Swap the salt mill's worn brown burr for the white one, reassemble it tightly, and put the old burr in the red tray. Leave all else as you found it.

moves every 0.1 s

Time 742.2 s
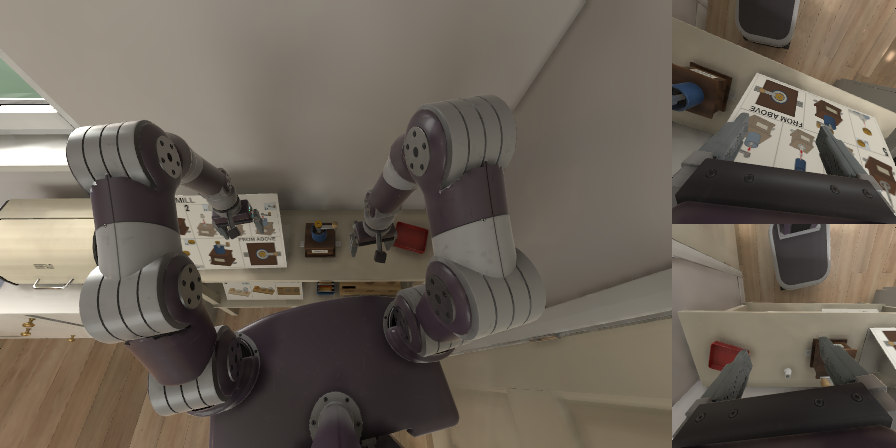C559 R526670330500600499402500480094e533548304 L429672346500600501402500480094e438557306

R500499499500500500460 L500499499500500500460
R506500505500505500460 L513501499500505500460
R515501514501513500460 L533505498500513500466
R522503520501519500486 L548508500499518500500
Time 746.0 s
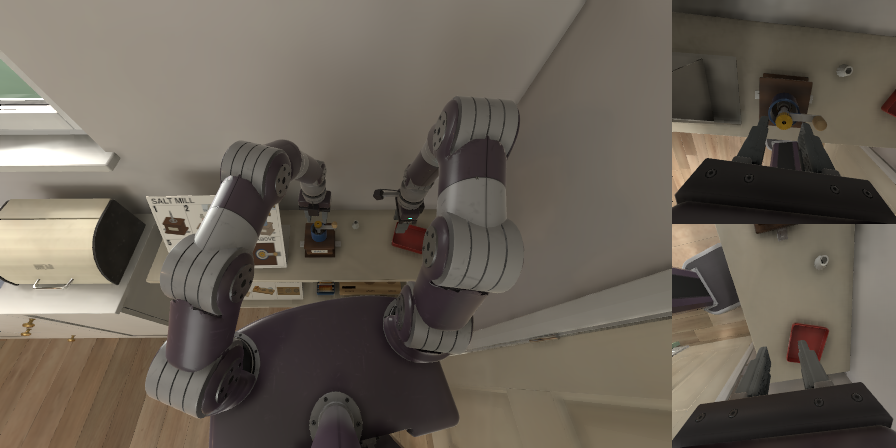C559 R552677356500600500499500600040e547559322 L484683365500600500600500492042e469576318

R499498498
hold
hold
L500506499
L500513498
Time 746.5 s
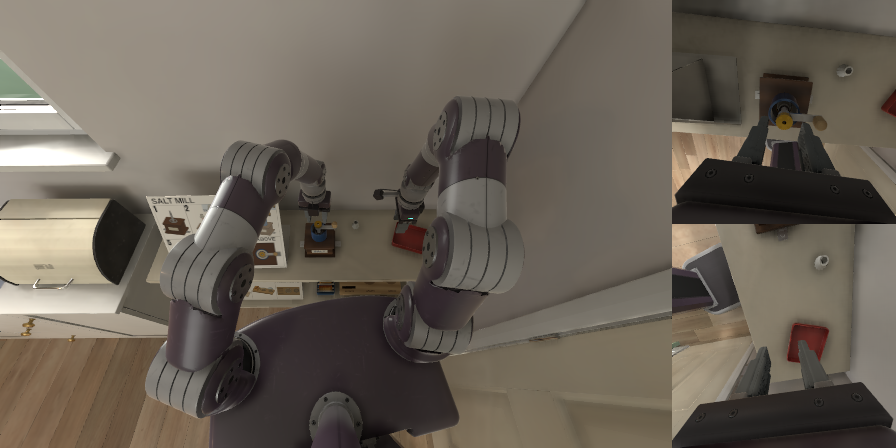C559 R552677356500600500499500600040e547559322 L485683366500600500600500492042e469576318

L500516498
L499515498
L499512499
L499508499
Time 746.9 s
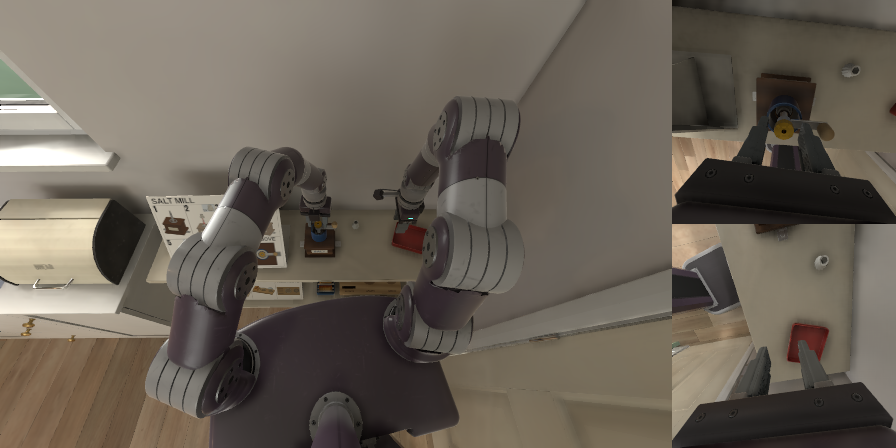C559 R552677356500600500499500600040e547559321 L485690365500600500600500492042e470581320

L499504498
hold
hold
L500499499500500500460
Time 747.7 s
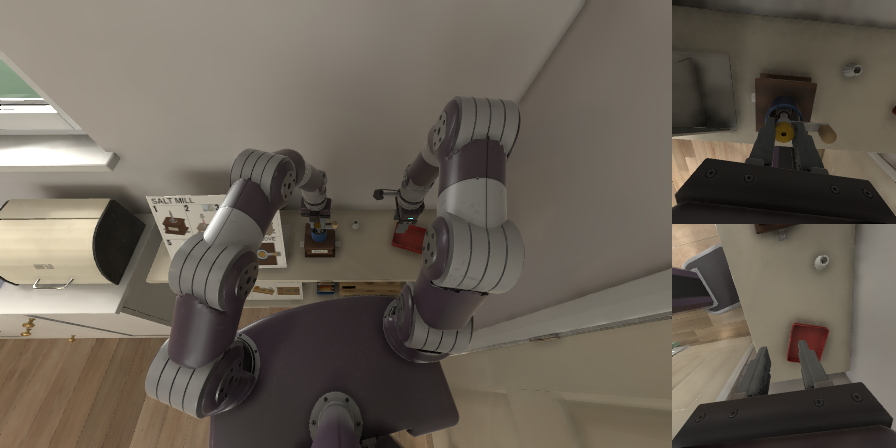C559 R552677356500600500499500600040e547559321 L485691365500600500600500491026e470582321

hold
hold
L499499499500477500500
L499499499500454500500
L499499499500444500500
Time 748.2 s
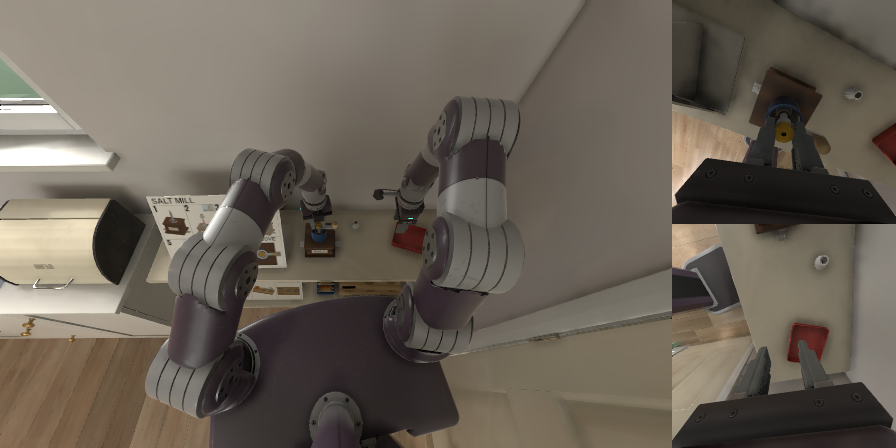C559 R552677356500600500499500600040e547559322 L485691365500600500594500534026e470582321

L500499499500444501500
L500499499500443501500
L500499500500443501500
L500499500500444500500
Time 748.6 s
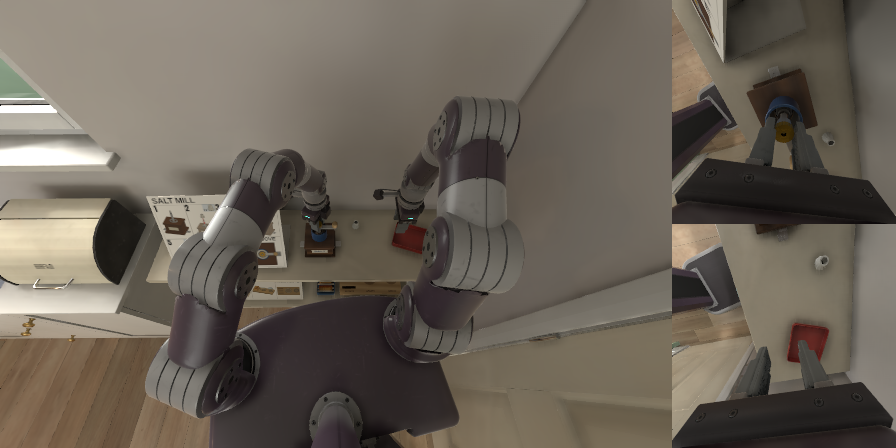C559 R552677356500600500499500600040e547559322 L485691365500600500538500592026e470582321

L500499500500443500500
L500499500500443500500
L500499500500444500500
L500499501500444501500
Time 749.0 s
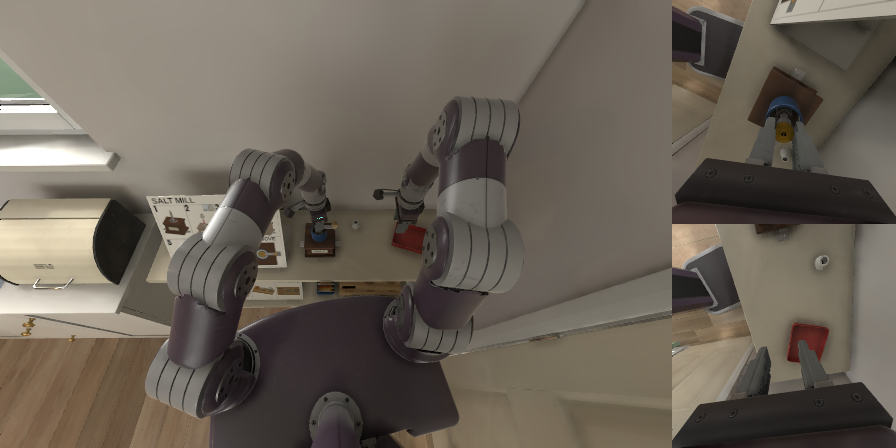C559 R552677356500600500499500600040e547559322 L484691365500600500458500591026e470581321

L500499501500443501500
L500499501500443500500
L500499501501444500500
L500499502501444500500
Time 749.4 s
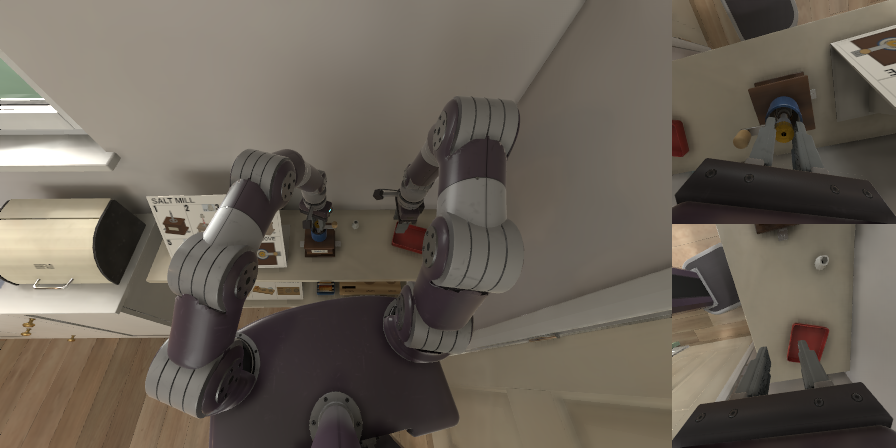C559 R552677356500600500499500600040e547559322 L485691365500600499404500530026e470582321

L500499502501444500500
L499499502501443501500
L499499502501443501500
L499499502501444501500
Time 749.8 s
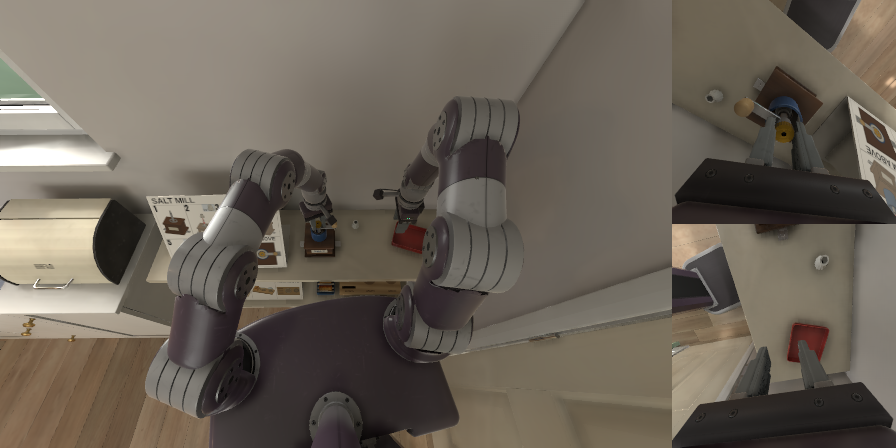C559 R552677356500600500499500600040e547559322 L485691365500600499414500449026e470582321

L499499502501443501500
L499499502501443501500
L498499501500443501500
L498499501500443501500
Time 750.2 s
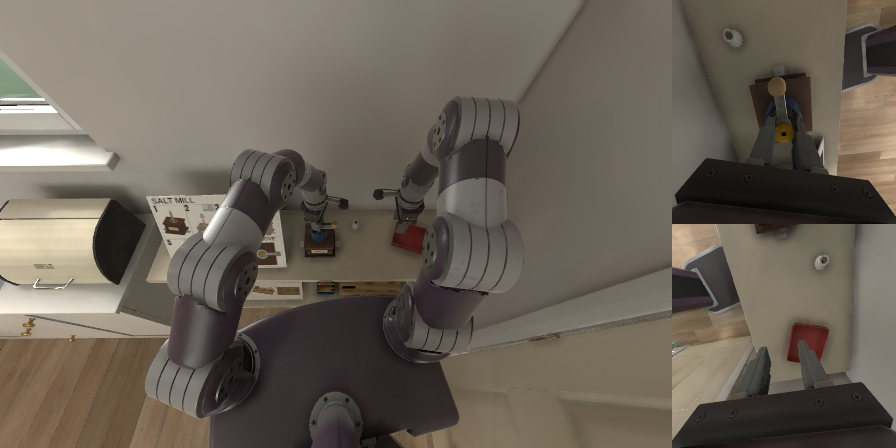C559 R552677356500600500499500600040e547559322 L485691365500600500480500402026e470582321

L498499501500444501500
L498499501500444501500
L498499500501443501500
L498499500501444501500
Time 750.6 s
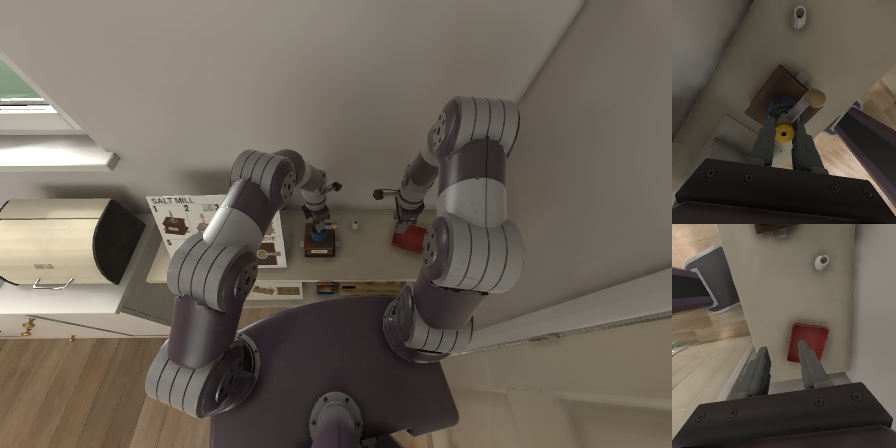C559 R552677356500600500499500600040e547559322 L485691365500600500559499419026e470582321

L498499500501448501500
L498499500500466501500
hold
L499499500501498500500
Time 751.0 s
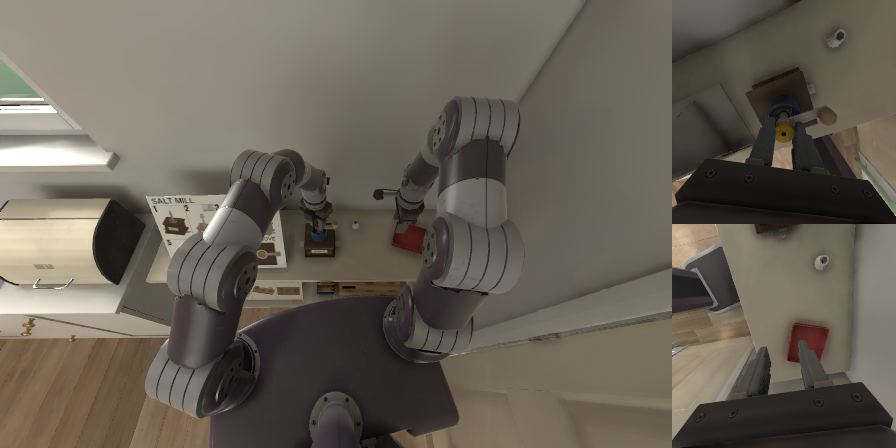C559 R552677356500600500499500600040e547559322 L485691365500600499586499449026e470582321

hold
hold
L499499500500501500510
hold
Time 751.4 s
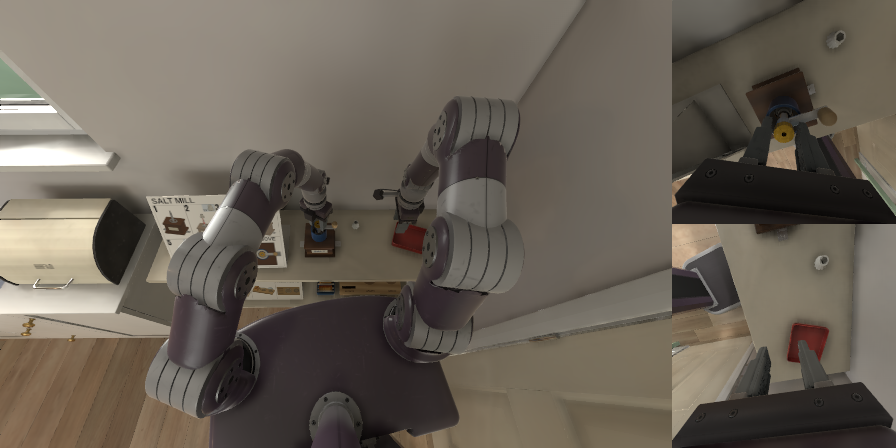C559 R552677356500600500499500600040e547559322 L485691365500600499586499449036e470582320

hold
hold
L499499498501504500500
L499499498501523500500
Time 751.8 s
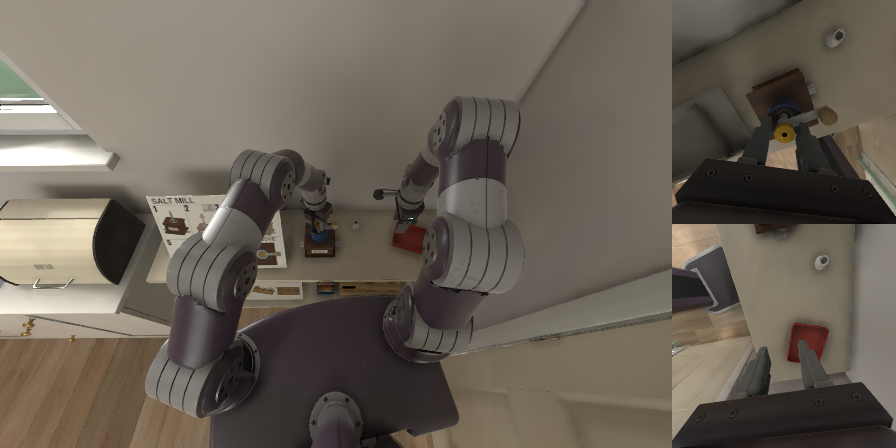C559 R552677356500600500499500600040e547559321 L485691365500600500583500444036e470582320

L499499498500544500500
L499499499500555500500
L499499499500556500500
L499499499500556499500
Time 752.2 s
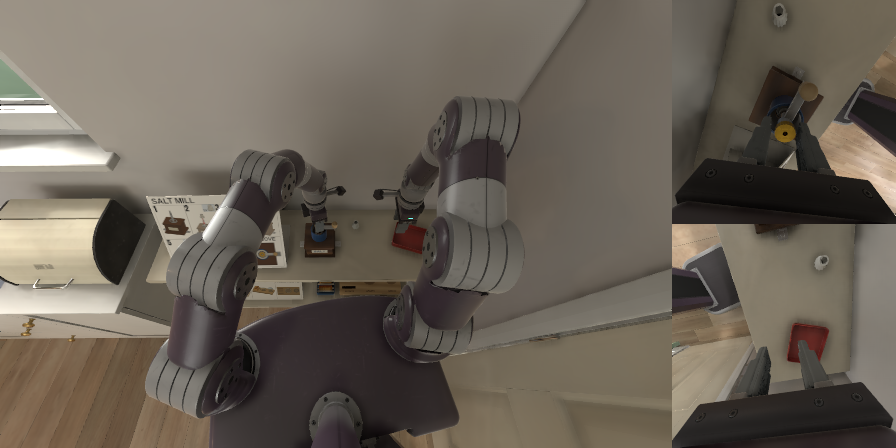C559 R552677356500600500499500600040e547559321 L485691365500600500519500402036e470582320

L500499499500557499500
L499499499500556500500
L499499499500556500500
L499499499500556500500
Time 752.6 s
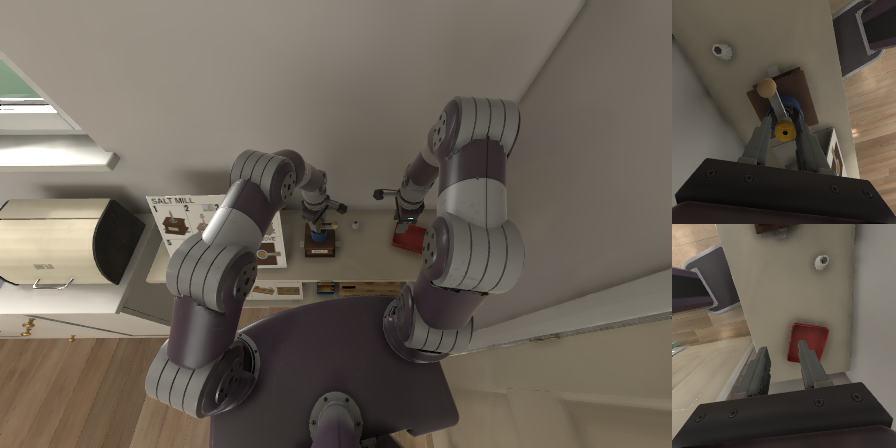C559 R552677356500600500499500600040e547559321 L485691365500600500440500420036e470582320

L499499499500557499500
L500499499499557499500
L499499499500557500500
Re500501500 L499499498500556500500e501498503
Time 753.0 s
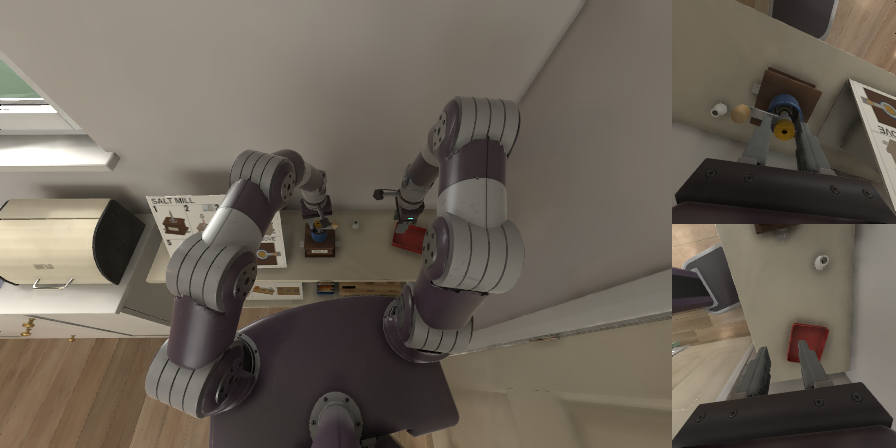C559 R552677356500600500499500600040e547559321 L485691365500600500402500481036e470582320

L499499498500556500500
L500500499500556500500
L499500499500557499500
L499499499500557499500
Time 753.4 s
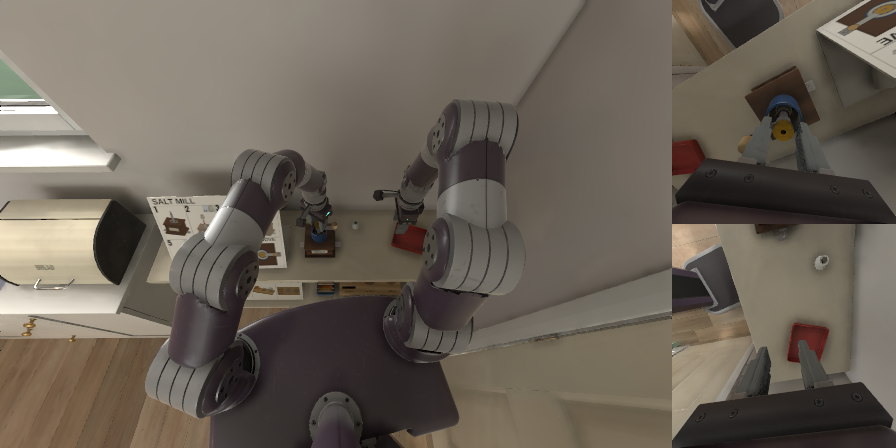C559 R552678356500600500499500600040e547560321 L485692365500600500426500568036e470582321

L499499499500556500500
L500499499500556500500
L500499499500557500500
L499499499500556499500
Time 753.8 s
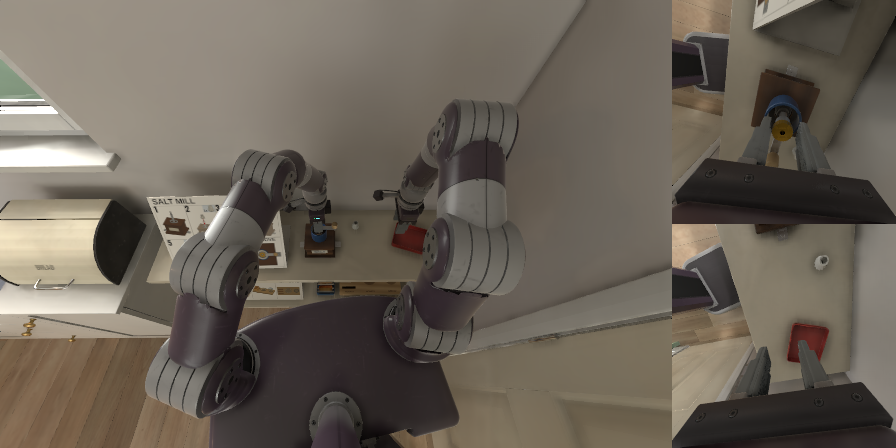C559 R552678356500600500499500600040e547560321 L485692365500600500500500600036e470582321

L499499498500553499500
L499499499501533500500
L499499499501513500500
hold
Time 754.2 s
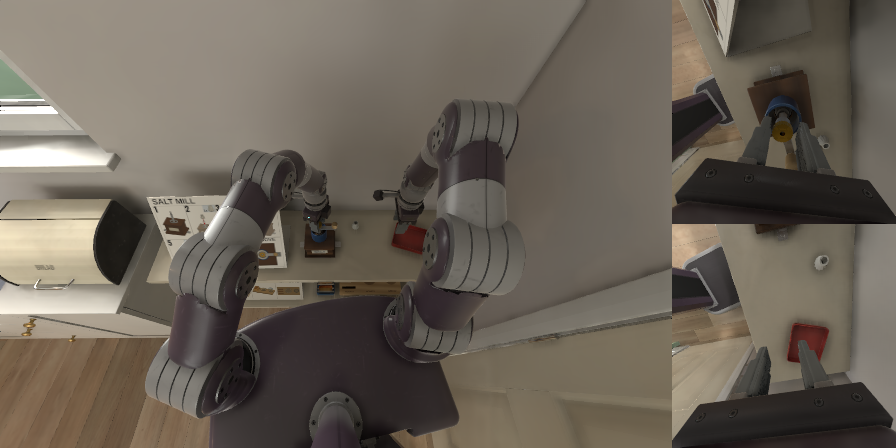C559 R552678356500600500499500600040e547560321 L485692365500600500540500592036e470582321

L499499499500500500464
hold
hold
hold
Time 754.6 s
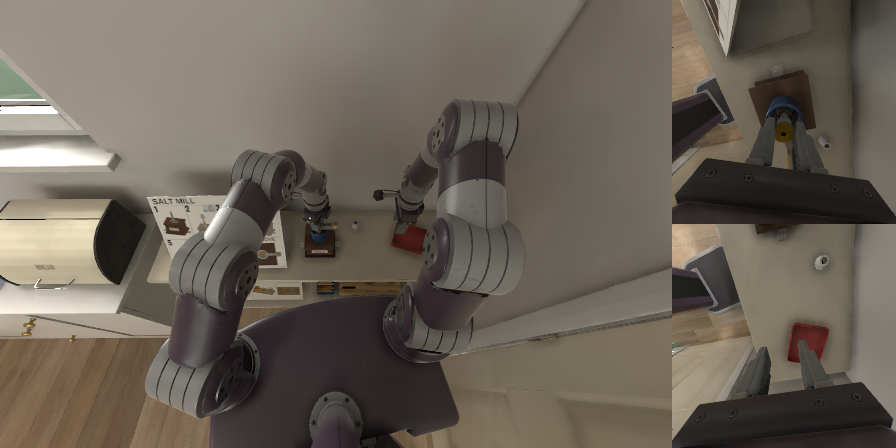C559 R552678356500600500499500600040e547560322 L485692365500600500540500592026e470582321

L500499500500496500500
L500499500500476500500
L500499500500455500500
L500499500500445500500
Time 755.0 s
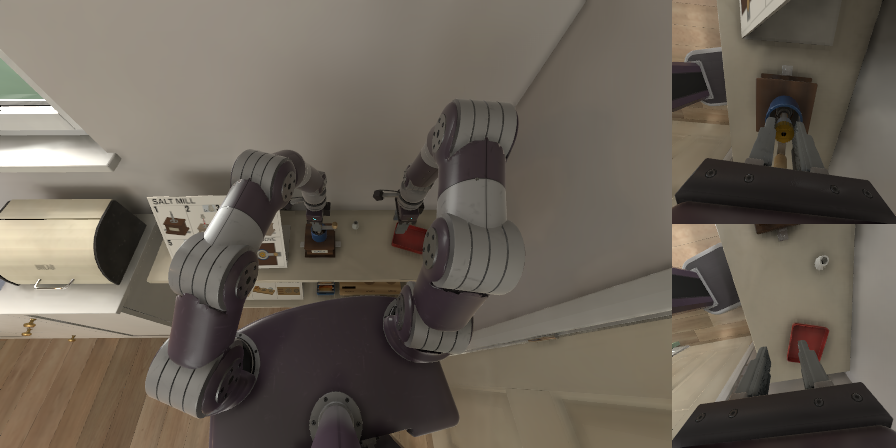C559 R552678356500600500499500600040e547560322 L485692365500600500498500600026e470582321

L500499500500443500500
L500499501500443501500
L500499501500443501500
L500499501501442500500
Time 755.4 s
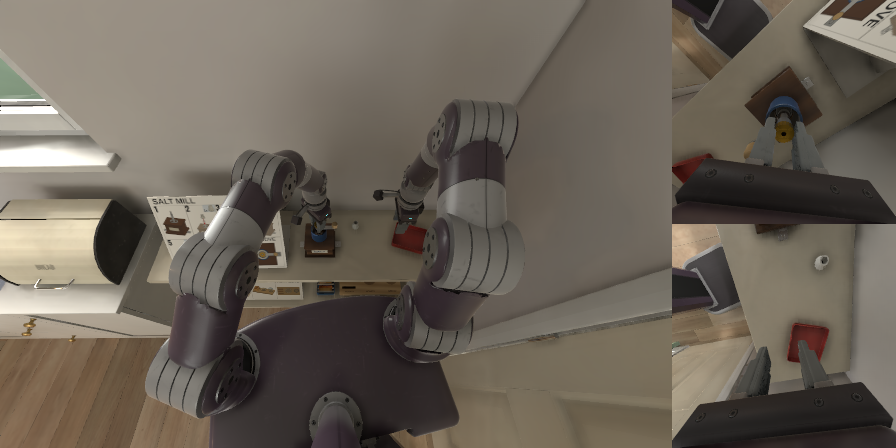C559 R552678356500600500499500600040e547560322 L485692365500600499432500574026e470582321

L500499501501442500500
L500499501501443500500
L500499501501443501500
L499499501501442501500
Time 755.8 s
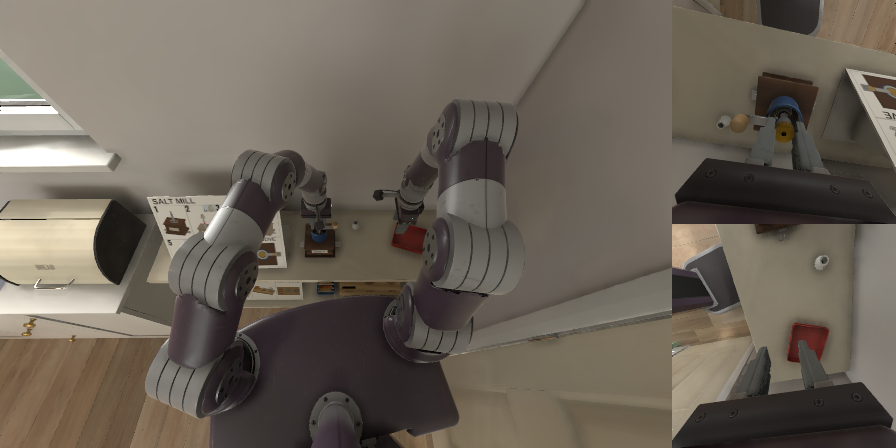C559 R552678356500600500499500600040e547560322 L485692365500600499401500489026e470582321

L499499501501443501500
L499499501501443501500
L499499501501443501500
L499499501500443501500
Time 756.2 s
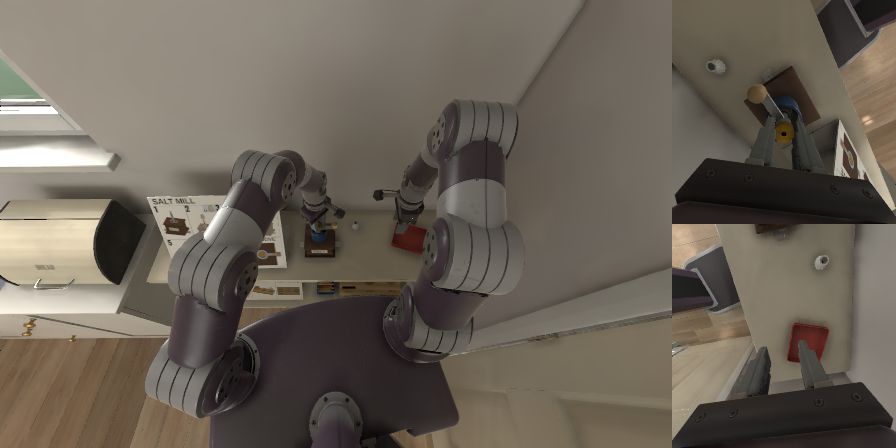C559 R552678356500600500499500600040e547560322 L485692365500600500441500419026e470582321

L499499501500443501500
L499498501501442501500
L499498501501442501500
L499498501501443500500
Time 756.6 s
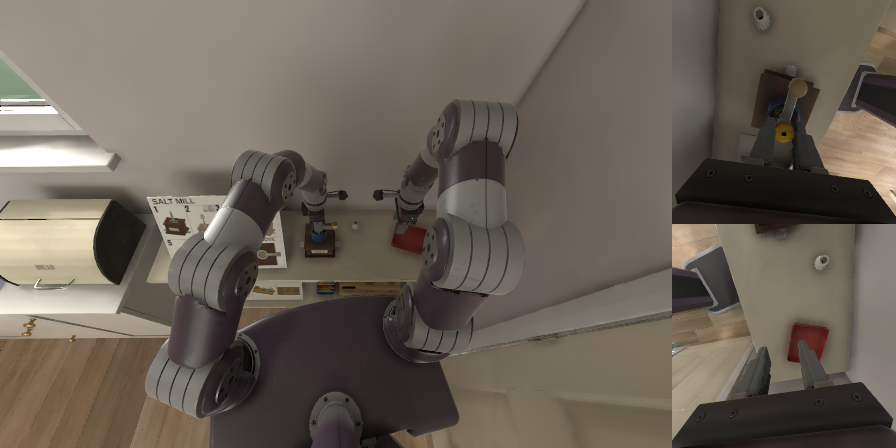C559 R552678356500600500499500600040e547560322 L485692365500600499521499402026e470582321

L499498501501442500500
L499498500501442501500
L499498500501447501500
L499499500500466501500
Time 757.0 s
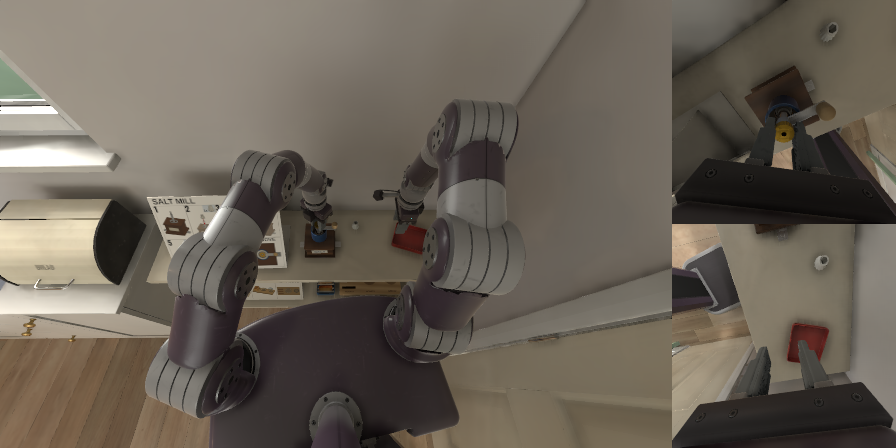C559 R552678356500600500499500600040e547560321 L485692365500600499583500444026e470582320

L499499500500487500500
hold
hold
L499499500501500500510
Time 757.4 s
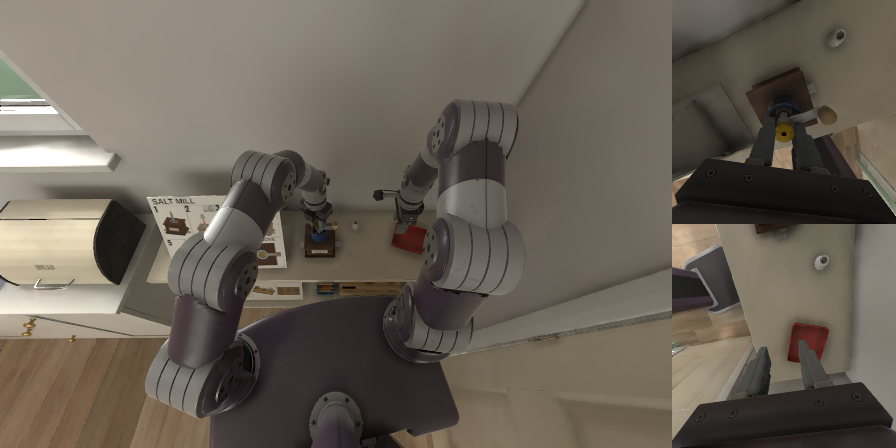C559 R552678356500600500499500600040e547560322 L485692365500600499586500449026e470582321

hold
L499499499
hold
L499499498500504500500
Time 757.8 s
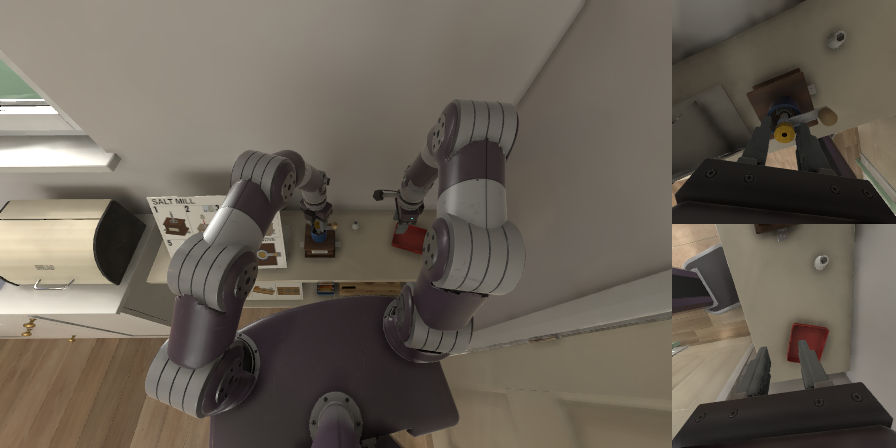C559 R552678356500600500499500600040e547560321 L485692365500600500586500448036e470582320

L499499498500523500500
L499499499500544500500
L499499499500555499500
L499499499500556499500
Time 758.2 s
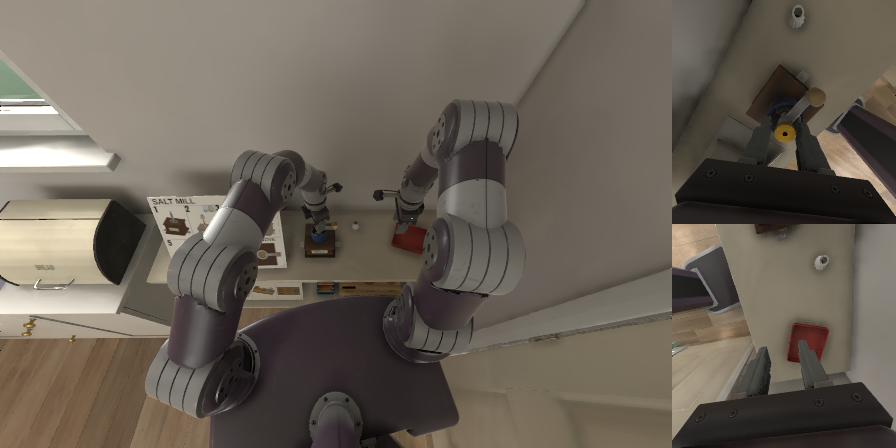C559 R552678356500600500499500600040e547560321 L485692365500600500538500408036e470582320

L499499499500556499500
L500499499500557500500
L500499499500557500500
L499499499500556499500
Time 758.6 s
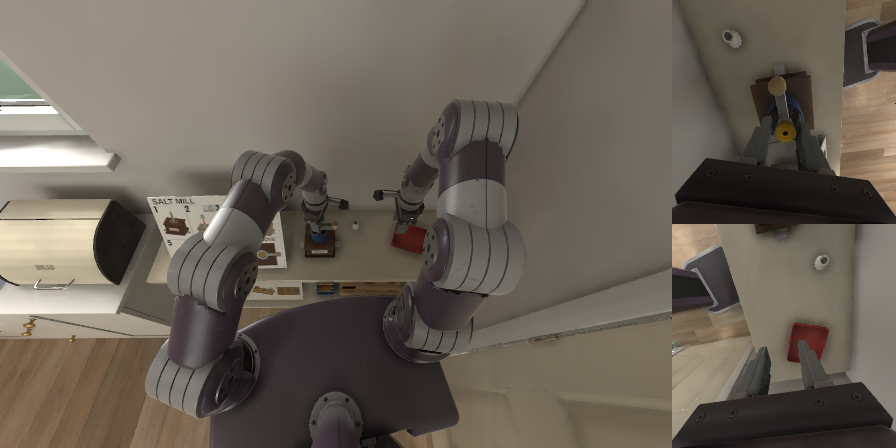C559 R552678356500600500499500600040e547560321 L485692365500600500458500409036e470582320

L499499499500557499500
L499499499500556500500
L499499499500556500500
L499499498500557500500
